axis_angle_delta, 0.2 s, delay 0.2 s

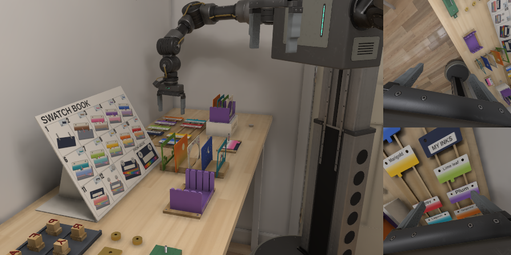R 429 -488 88, -1 0 -100, 56 -83 -1, 110. L 550 350 440, 0 0 -100, 0 -100 0, 110. Base. Camera 1027 947 494, -42 -86 -30, -90 44 0

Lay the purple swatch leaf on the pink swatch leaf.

right position: 1.3 -4.4 -3.6; rotation: 0.00 -0.01 1.00 10.6
left position: 0.0 0.0 0.0; rotation: -0.64 -0.35 -0.68 0.1
base: 0.0 0.0 0.0
